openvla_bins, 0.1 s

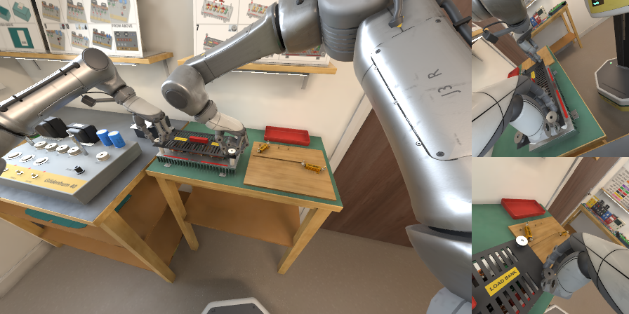R -15 -21 520, 0 76 65, 99 -9 10, 17, tips 16 35 134, 26 68 136, 7 68 135, -11 46 60. L -284 -63 566, 0 76 65, -99 -9 11, 18, tips 16 -34 134, 26 -68 135, 7 -69 135, -11 -45 61. Base. Head -5 41. Camera 421, 0 -76 -65

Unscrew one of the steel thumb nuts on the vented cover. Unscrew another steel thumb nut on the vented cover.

128 128 128 128 96 100 7 128 128 128 128 128 128 128 128 128 128 129 128 128 128 128 128 96 100 9 128 127 127 128 128 128 128 128 128 128 128 128 128 128 128 128 128
